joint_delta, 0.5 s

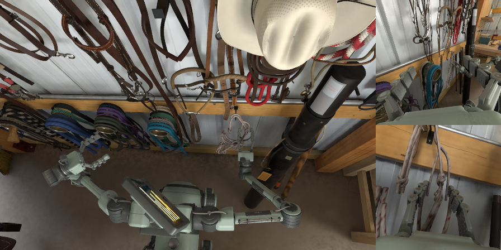R joints 68 84 -114 120 -78 -74 -37, 545 -375 780, 91 3 42, 2 -100 3, 52. L joints 51 56 37 130 -65 88 32, 331 247 1125, 63 -78 -7, -74 -62 24, 116. Torso joints 160. Camera 69 -285 2098, 35 16 -92, 9 -99 -14

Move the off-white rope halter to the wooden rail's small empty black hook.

R498511503491495508520546
